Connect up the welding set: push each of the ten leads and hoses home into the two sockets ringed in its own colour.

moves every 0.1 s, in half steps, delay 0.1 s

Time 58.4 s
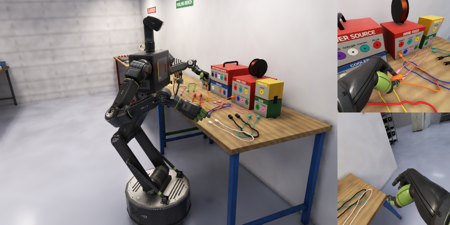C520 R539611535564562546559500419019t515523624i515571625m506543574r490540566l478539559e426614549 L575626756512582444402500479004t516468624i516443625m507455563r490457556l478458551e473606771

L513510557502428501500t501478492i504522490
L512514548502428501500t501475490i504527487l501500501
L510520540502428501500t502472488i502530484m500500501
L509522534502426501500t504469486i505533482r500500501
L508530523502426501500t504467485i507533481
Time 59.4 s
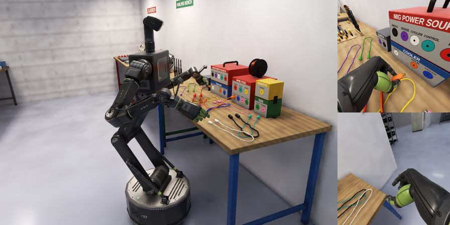C520 R539611535564562546559500419019t515523624i515571625m506543574r490540566l478539559e426614549 L581640776556583499499499400004t519468624i516443625m507455563r490456556l478458551e483630751

L536544512502452501500
L551538518502478501500t501468486i507532483
L547522520t500469486
L532508514t500467484i507533481
L517498507500500500500t501468485i507532482r500500499
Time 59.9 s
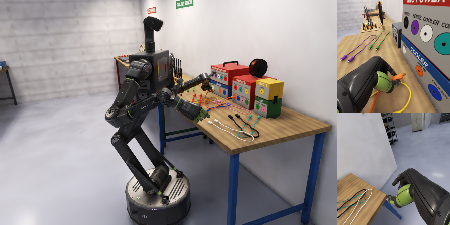C520 R539611535564562546559500419019t515523624i515571625m506543574r490540566l478539559e426614549 L590651780552584519534500406004t518468624i516443626m507455563r490456556l478458551e502635744

Lt499476491i505525488m500500499l500500499
Lt498485495i503518493
Lt498486495i503516493
hold
hold
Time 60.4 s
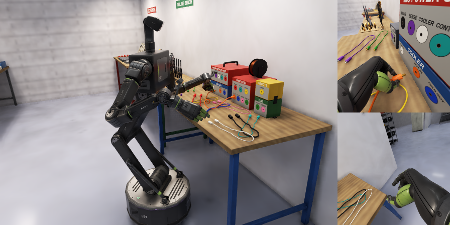C520 R539611535564562546559500419019t515523624i515571625m506543574r490540566l478539559e426614549 L593651781552584519534500406005t517468624i516443626m507455562r490457555l478458550e504634744

L500500500
hold
L500500500
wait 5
L504500501
L511502506500502500500
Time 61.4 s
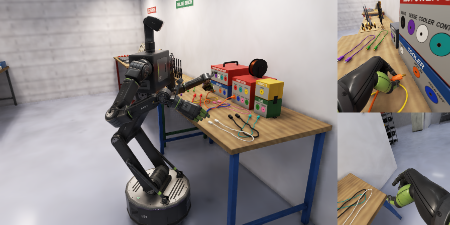C520 R539611535564562546559500419019t515523624i515571625m506543574r490540566l478539559e426614549 L593651781552584519534500406005t516468624i516442625m507455562r490457555l478458550e504634744

L522502511500504500500
L529504514500506500500
L530504513500506500500
L526504512500506500500
L517502507t498485496m500500501l500500501
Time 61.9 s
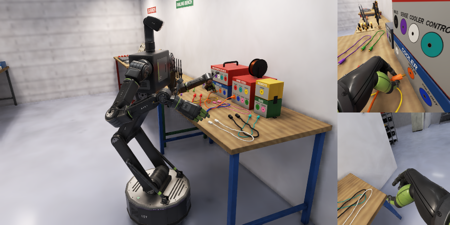C520 R539611535564562546559500419019t515523624i515571625m506543574r490540566l478539559e426614549 L599653783552584516530500405005t516468624i516442625m507455562r490457555l478458550e508633745

L511498506
hold
L500498500
Le498496506
hold
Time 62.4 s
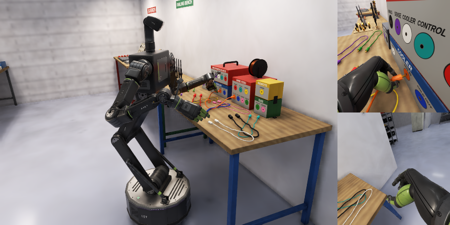C520 R539611535564562546559500419019t515523624i515571625m506543574r490540566l478539559e426614549 L602653784553584516529500404005t515469624i516443625m507455563r490457555l477458551e510632745

hold
hold
L500496500504496495500
L501494498504492491500t501484495l501500500
L503494500
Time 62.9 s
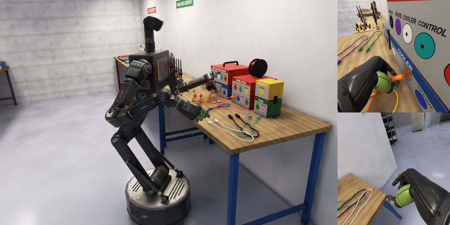C520 R539611535564562546559500419019t515523624i515571625m506543574r490540566l478539559e426614549 L602653784553583517530500405005t515469624i516443625m507455563r490457555l477458551e510632746

L504496501
L505498504
L505498504
L503498502
Lt502482494i503517494
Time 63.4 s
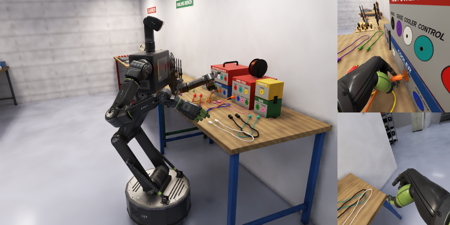C520 R539611535564562546559500419019t515523624i515571625m506543574r490540566l478539559e426614549 L603652785555581519532500405005t514469624i516443625m507455563r490457555l478458551e511632745

Lt503478492i504520492
Lt503475490i504524489
Lt504473489i502528486
Lt506477491i497525487
Lt509479492i501523489
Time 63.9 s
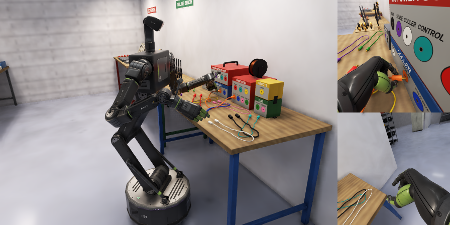C520 R539611535564562546559500419019t515523624i515571625m506543574r490540566l478539559e426614549 L603652785555581519532500405003t511466623i520443626m507455563r490457555l478458551e511632745

Lt508485495i502515494m500500499
hold
hold
hold
hold
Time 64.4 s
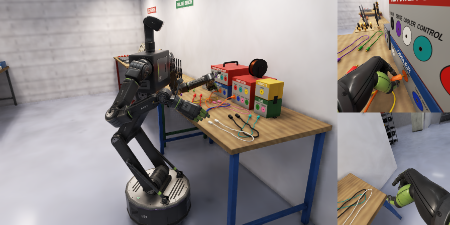C520 R539611535564562546559500419019t515523624i515571625m506543574r490540566l478539559e426614549 L603652784555581519532500405005t516469624i517443625m507455562r490457555l478458551e511632745

hold
hold
L496498499
L492498497
L491500498
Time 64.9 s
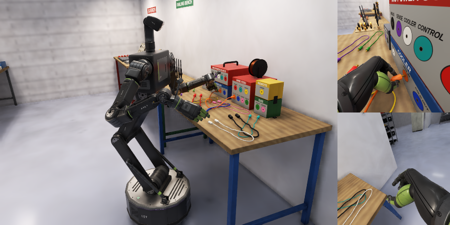C520 R539611535564562546559500419019t515523624i515571625m506543574r490540566l478539559e426614549 L602652784555581519532500405005t517468624i517442626m507455562r490457555l478458551e511633745

hold
Lt501484495m500500501
hold
hold
L498500499500506500500
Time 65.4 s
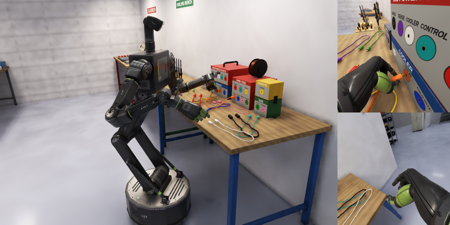C520 R539611535564562546559500419019t515523624i515571625m506543574r490540566l478539559e426614549 L602652784555581519532500405005t517469624i517442626m507455563r490457555l478458551e510633745

L498500499499512502500
L497498500500516503500
L500496503500514503500
L502498501499508502500
hold
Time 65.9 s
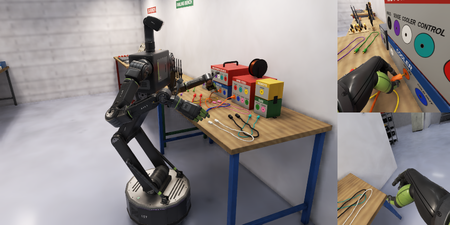C520 R539611535564562546559500419019t515523624i515571625m506543574r490540566l478539559e426614549 L602652784556582513522500403005t517469624i517442626m507455563r490457555l478458551e507632747

hold
hold
hold
L498500503501504498500
L499500504502508497500
L502500504501506498500t500484495
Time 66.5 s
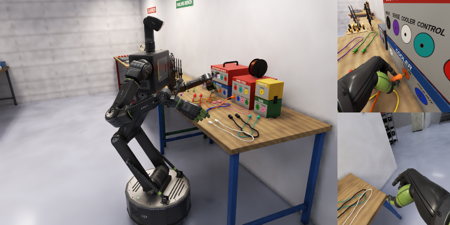C520 R539611535564562546559500419019t515523624i515571625m506543574r490540566l478539559e426614549 L602653784556582512520500402005t517469624i517442626m507455563r490457555l478458551e506632747

L505498504
L505498504
L506500502
hold
hold
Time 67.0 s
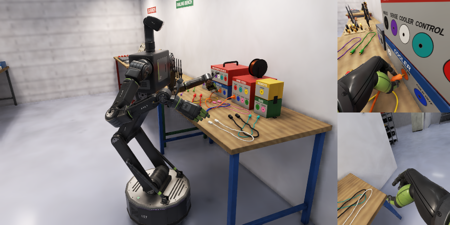C520 R539611535564562546559500419019t515523624i515571625m506543574r490540566l478539559e426614549 L603653785557581511518501402005t517469624i517442626m507455563r490457555l478458551e506632748

Lt501481494i503520492
Lt501482495i503518493
L500498500t501481494i502520492
L504496498t501478492i501524489
L508494499t502475490i503527487
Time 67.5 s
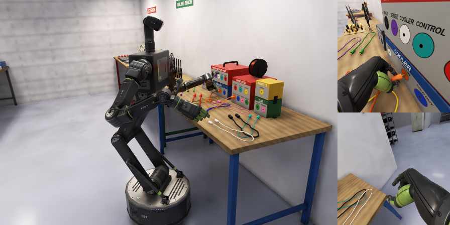C520 R539611535564562546559500419019t515523624i515571625m506543574r490540566l478539559e426614549 L603653785557581511518500402005t517468624i517442626m507455563r490457555l478458551e506632748

L510496500t502478492i504524490
L512496501t502475490i504527487
L513498502t503472488i506530485
L516498502t505469486i507533482
L516498502t505468485i507535481
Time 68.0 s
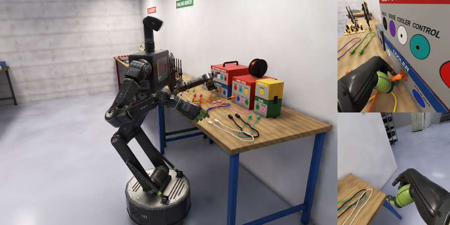C520 R539611535564561546559500419019t515523624i515571625m506543574r490540566l478539559e426614549 L604652785556582511519500402004t514467624i516442626m507455563r490457555l478458551e508631748

Lt506468485
L508498499
hold
hold
L507498498
L505498494e498498506
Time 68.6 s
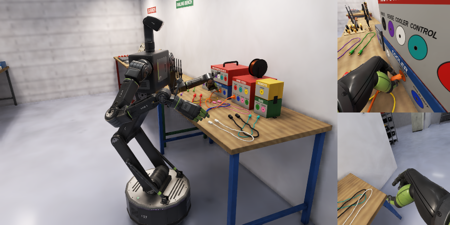C520 R539611535564561546559500419019t515523624i515571625m506543574r490540566l478539559e426614549 L605652785557582511519501402004t515467624i516442626m507455563r490457555l478458551e509631748

L506498495
L510496497
L514496498
L518496499
L523496499
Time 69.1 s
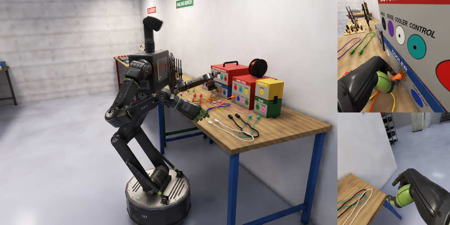C520 R539611535564561546559500419019t515523624i515571625m506543574r490540566l478539559e426614549 L605652785556582511519501402004t516467624i516441626m507455563r490457555l478458551e509631748

L524496501
L523498499
hold
hold
L522496497
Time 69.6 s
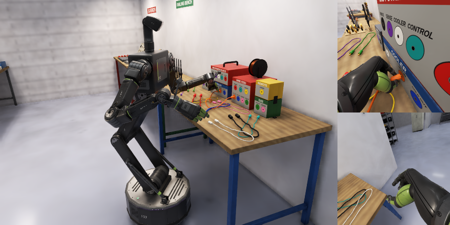C520 R538611535564561546559500419019t515523624i515571625m506543574r490540566l478539559e426614549 L606652785556582512519501402004t514466623i516441626m507455563r490457555l478458551e510631748

L525496496
L530496497
L531496498
L530498497t506469485i508536480
hold
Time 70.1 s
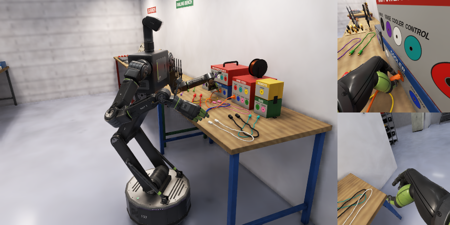C520 R538611535564561546559500419019t515523624i515571625m506543574r490540566l478539559e426614549 L607652785555582512520501402003t512466623i515440626m507455563r490457555l478458551e512630748

hold
hold
L514498498
L508498499
L504498498
L498496499t504476490i506529486
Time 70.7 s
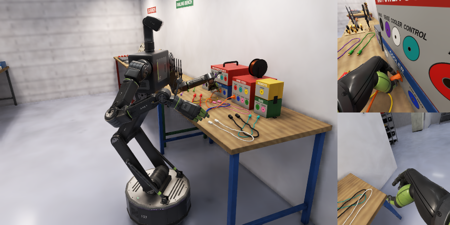C520 R539611535564561546559500419019t515523624i515571625m506543574r490540566l478539559e426614549 L607652785556582512519501402003t513465623i515440626m507455563r490457555l478458551e512631748

Lt501492498i502510497
Lt499501500i500499500
Lt499503500i499497500
Lt499504500i499496500
Lt501512500i500489499m500502503r500502504l500502503
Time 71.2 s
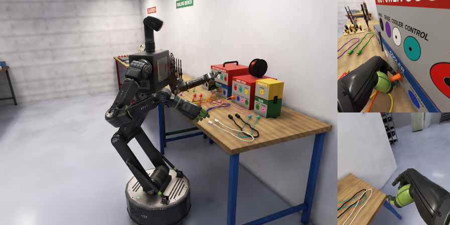C520 R539611535564562546559500419019t515523624i515571625m506543574r490540566l478539559e426614549 L607652785557582511518501402007t514468623i515437627m507455563r490457555l478458551e510631748

Lt501508500i500490498m500501504r500501503l500501503
Lt501505501i500495499m500501508r500502506l501502505
Lm500501507r500501503l501501503
Lt501500501i500502501m499500506
L496498499i500502500r500500502l500500502
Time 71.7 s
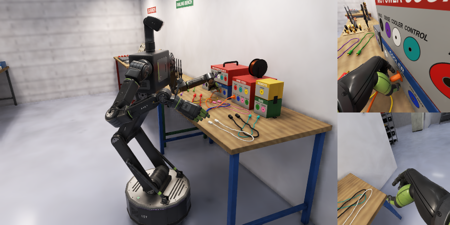C520 R539611535564562546559500419019t515523624i515571625m506543574r490540566l478539559e426614549 L607652785557581511518501402020t514477624i515428625m507457571r490459561l478460556e510631748

L488488496
L474476491m500500501r500500502
L453454483r500500502l501500502e464500511
L436436472500504500500r500500502
L438438459498522499500
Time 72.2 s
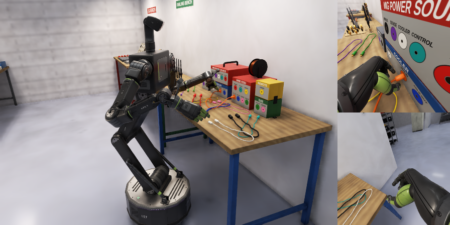C520 R539611535564562546559500419019t515523624i515571625m506543574r490540566l478539559e426614549 L601646783557581511518501402019t515477625i515429625m506457573r490459564l478460558e506631749

L452452444500542497500r500501501
L472472437500558497500r500501501e421484523
L489486434500568497500e427474531
L500496436500572497500e438468534
L505500436500572497500e451460539
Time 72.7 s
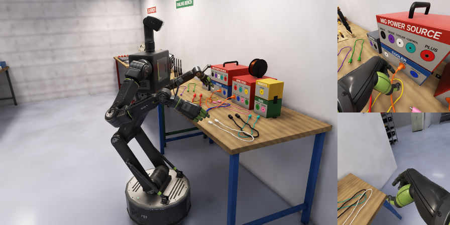C520 R539611535564561546559500419019t515523624i515571625m506543574r490540566l478539559e426614549 L591636768558580487478500403019t515477625i515429625m506457574r490460566l479461559e487628754

L506500435497572498500
L506500435497572498500
L508498436497572498500
L509500434497572498500
L510500433496572499500
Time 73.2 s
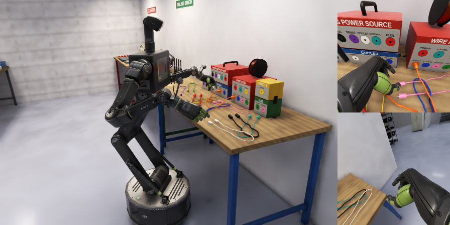C520 R539611535564561546559500419019t515523624i515571625m506543574r490540566l478539559e426614549 L591636749539579452422500437019t515477625i515429625m506457574r490460566l479460559e479615766

L512502434496570499500
L513500432496570499500
L513500432496570499500
L511498431494570501500
L509498434496566502500
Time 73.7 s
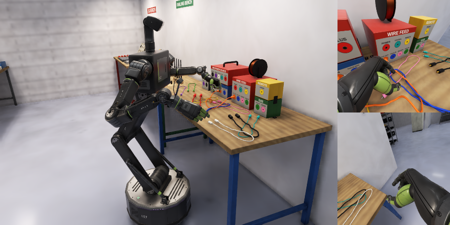C520 R539611535564562546559500419019t515523624i515571625m506543574r490540566l478539559e426614549 L592636729501576435400500498019t515477625i515429625m506457574r490460566l479460559e494602777

L509496444497556500500
L506498455498546499500
L503498470500532500500
L500498483500518500500
L500498493500508500500
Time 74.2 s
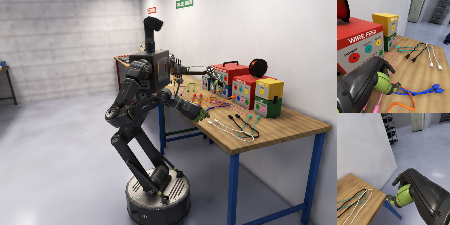C520 R539611535564562546559500419019t515523624i515571625m506543574r490540566l478539559e426614549 L593636716470574441411500545019t515477625i515429625m506457574r490460566l479460559e514599775

hold
hold
hold
L498498499 B496498501
B487492505
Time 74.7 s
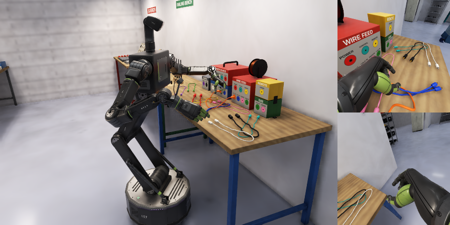C520 R539611535564562546559500419019t515523624i515571625m506543574r490540566l478539559e426614549 L593636715468574442412500548019t515477625i515429625m506457574r490460566l479460559e516599775

B477486509
B474484510
B481489507
hold
hold
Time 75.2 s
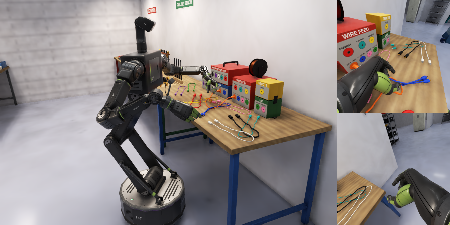C520 R528610535563561548561500421019t515523624i515571625m506543574r490540566l478539559e417614546 L577634716470575441411501546019t515477625i515429625m506457574r490460566l479460559e501599774

hold
hold
hold
hold
hold
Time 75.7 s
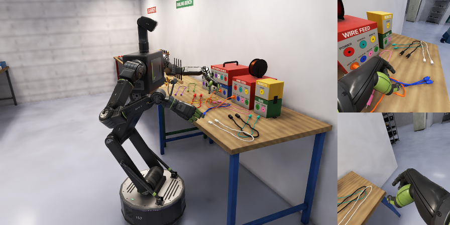C520 R532611535562562548561500421019t515523624i515571625m506543574r490540566l478539559e418614546 L581636716469574441411500546019t515477625i515429625m506457574r490460566l479460559e502599774

hold
hold
hold
Le498516493
Le497544478
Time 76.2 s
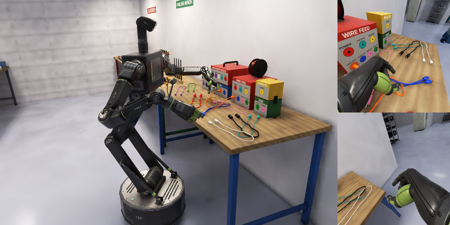C520 R531611535562562548561500421019t515523624i515571625m506543574r490540566l478539559e417614546 L581636716469574441411500546019t515477625i515429625m506457574r490460566l479460559e502599774

Le497562463
Le499566454
Le504564451
Le508562446
Le513558442
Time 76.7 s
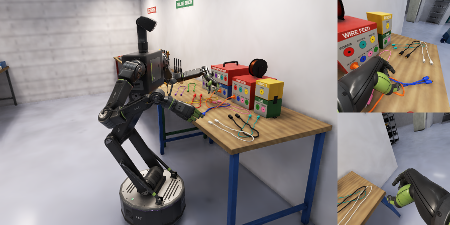C520 R531611535563562548561500421019t515523624i515571625m506543574r490540566l478539559e417614546 L580636716469574441411500546019t515477625i515429625m506457574r490460566l479460559e501614765

Le515550439
Le513534455
hold
hold
hold
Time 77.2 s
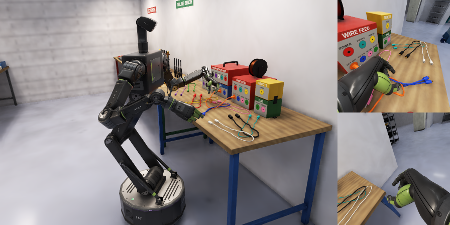C520 R531611535562562548561500421019t515523624i515571625m506543574r490540566l478539559e417614546 L580636716469574441411500546019t515477625i515429625m506457574r490460566l479460559e504625752

L492498487
L484498468
L470500440
L459502415
L450512399
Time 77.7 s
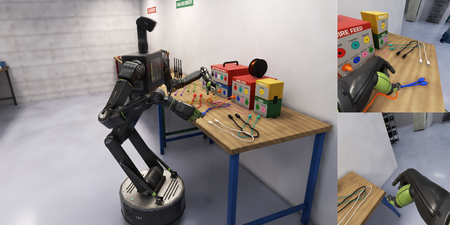C520 R531611535562562548561500421019t515523624i515571625m506543574r490540566l478539559e417614546 L576636707469575441411500546019t515477625i515429625m506457574r490460566l479460559e502627751

L447524394e456538455
L450542399
L458556412
L471566441
L484566471
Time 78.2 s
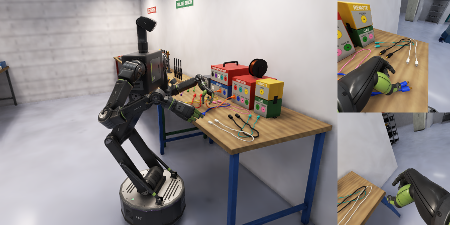C520 R531611535563562548561500421019t515523624i515571625m506543574r490540566l478539559e417614546 L564646680469575441411500546019t515477625i515429625m506457574r490460566l479460559e491636740

L491552488
L495532496
L498514499
hold
hold
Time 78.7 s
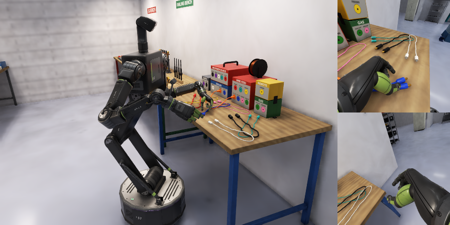C520 R531611535563561548561500421019t515523624i515571625m506543574r490540566l478539559e417614546 L562656677469574441411500546019t515477625i515429625m506457574r490460566l479460559e485638736

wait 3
L500498503
hold
L500498503
hold
hold
L500498500500498500500t500496500i500504500
L498500496500496500500t501490498i501508498r500500499
L496500492500494500500t500497500i500503500r500500501
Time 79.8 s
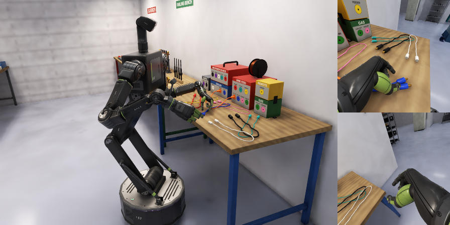C520 R531611535563561548561500421019t515523624i515571625m506543574r490540566l478539559e417614546 L562656678470575441411500545016t515475625i515431625m506457574r490460566l479460559e485638736

L497500490500492500500t500489497i501510498m500499499r500500499
L497500490500492500500t499503501i499499501m500499501r500500501
L496502489499494502500
L496502489499494502500i499495501
L497500490498492499500
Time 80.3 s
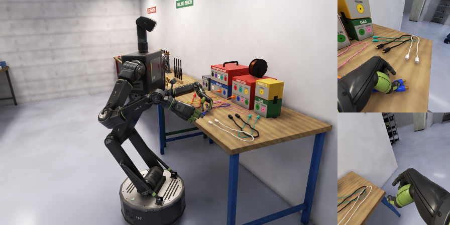C520 R531611535563561548561500421019t515523624i515571625m506543574r490540566l478539559e417614546 L561657674473574439408499540012t515472624i515435625m506456574r490460566l479460559e482639734

L498500493498492499500
L501504496
L504508498
L504510501
L502510501
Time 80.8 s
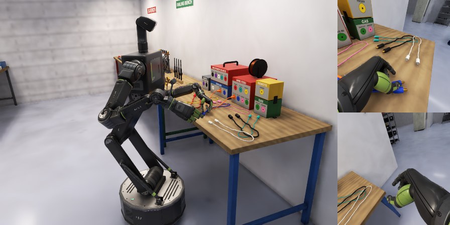C520 R531611535563561548561500421019t515523624i515571625m506543574r490540566l478539559e417614546 L562658673476574437407500536014t515473625i515434625m506456574r490460566l479460559e480640731

L499506502
L495504504
L492502504
L492502504
L492504504
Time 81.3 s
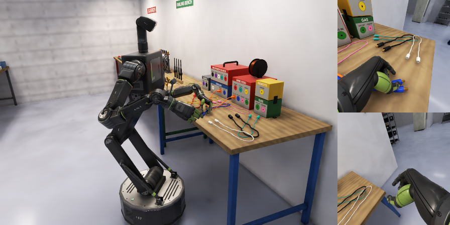C520 R531611535563561548561500421019t515523624i515571625m506543574r490540566l478539559e417614546 L561660673476574437407500536014t515473625i515434625m506456574r490460566l479460559e479640731

L492506504
L495508504
L498510503
L500512503
L502512501
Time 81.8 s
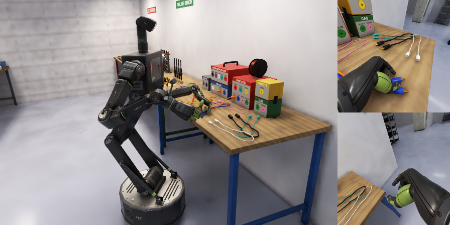C520 R531611535563561548561500421019t515523624i515571625m506543574r490540566l478539559e417614546 L559662674476574437407500536013t516473625i515434625m506456574r490460566l479460559e477640732

L503512500t499501499
L502512501e499504492
L499498502
L499498502t497501500
hold
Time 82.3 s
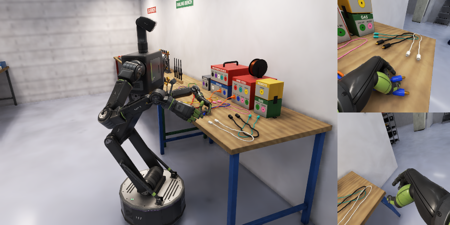C520 R531611535563561548561500421019t515523624i515571625m506543574r490540566l478539559e417615546 L559663674476574437407500536014t516473624i515434625m506456574r490460566l479460559e477640731

hold
Lt499500500
hold
Lt499496500i500504500
hold
Li500504500
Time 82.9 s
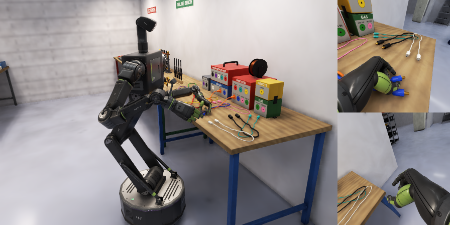C520 R531611535563561548561500421019t515523624i515571625m506543574r490540566l478539559e417614546 L560663674476574437407500536012t515472624i515435625m506456574r490460566l479460559e477640731

Lt499496500i500504500
Li501504500
Lt500496500i501505500
Lt499501500i500503500
Lt501488497i502512496m500500499r500500499
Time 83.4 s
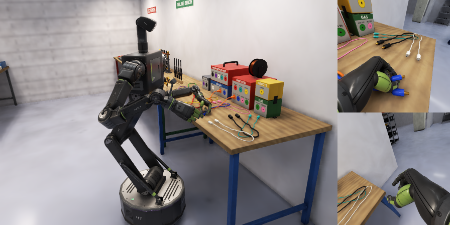C520 R531611535563561548561500421019t515523624i515571625m506543574r490540566l478539559e417614546 L560663674476574437407500536006t516469625i516440626m506456574r490460566l479460559e477640731

Lt502475491i504524489m500500497r500500497l500500497
Li504522490
Lt501483494i502515494m500500497r500500497
Lm500500497r500500497l501499498
Lm500500497r500500497l501499498
